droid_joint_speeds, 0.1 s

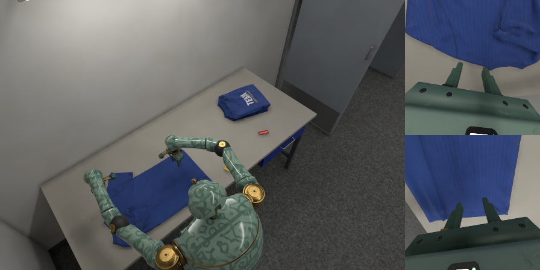R joints 103 17 -95 63 128 -106 -18, 613 -116 928, -1 0 -100, 99 14 -1, 45. L joints 87 23 -40 41 97 -136 -51, 662 338 947, 0 1 -100, -95 31 0, 45. Torso joints 260. Base. Camera -255 287 2342, 52 -37 -77, -60 -80 -3

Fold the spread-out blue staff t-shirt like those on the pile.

[-0.16, 0.15, 0.50, 0.33, -0.21, -0.38, 0.37, 0.59, -0.13, 0.19, 0.08, 0.61, 0.41, -0.42, 0.55, 0.59, -0.100, 0.000, 0.000, 0.00]
